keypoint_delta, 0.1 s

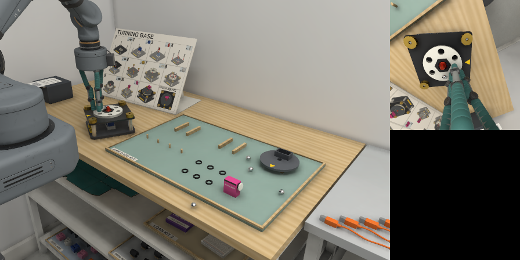R -328 439 1091, 0 100 0, -46 0 -89, 12. Camera 1319, 0 43 90, 100 -1 0

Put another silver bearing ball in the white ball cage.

R500500500505500509495500491
